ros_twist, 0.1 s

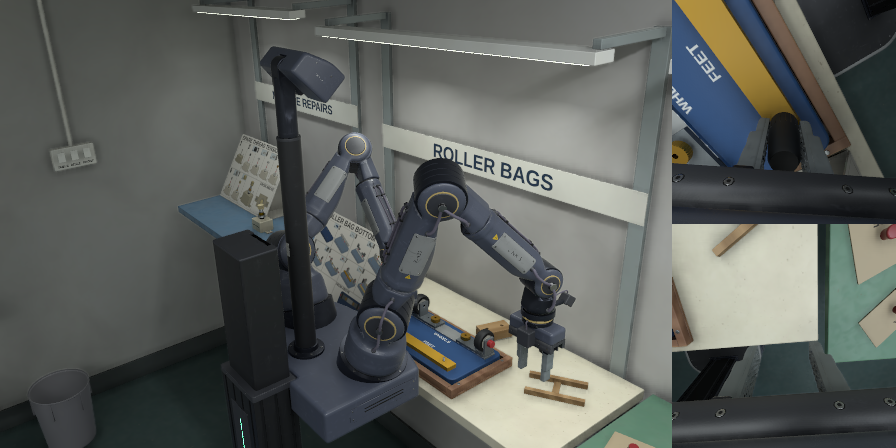R 292 -420 182, 0 0 -100, 0 -100 0, 50. L 298 50 67, 0 1 -100, -80 60 0, 28. Base. Camera -690 -1156 1030, 51 77 -38, 82 -57 -6

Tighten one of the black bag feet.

right_twist: {linear: {x: 0.000, y: 0.000, z: 0.000}, angular: {x: 0.00, y: 0.00, z: 0.00}}
right_gripper: {position: 0.050}
left_twist: {linear: {x: 0.000, y: 0.000, z: 0.000}, angular: {x: -0.02, y: 0.00, z: -2.19}}
left_gripper: {position: 0.017}
cmd_vel: {linear: {x: 0.000, y: 0.000}, angular: {z: 0.00}}
